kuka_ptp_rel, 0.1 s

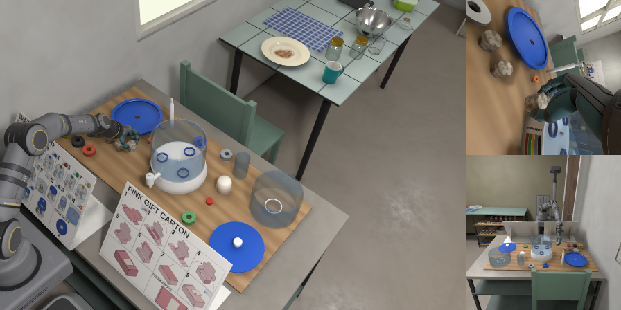R joints -34 59 -20 73 -24 17 27, 640 162 100, 9 -33 -94, 96 27 0, 27, tips 13 19 104, 21 59 105, 5 57 105. Torso joints 579. Base. Camera -45 -706 1317, 57 34 -75, 62 -78 11

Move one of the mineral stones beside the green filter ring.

PTP_REL {A1 0.44, A2 -2.96, A3 -0.21, A4 0.56, A5 0.43, A6 2.97, A7 -0.55}
GRIP(12.3)
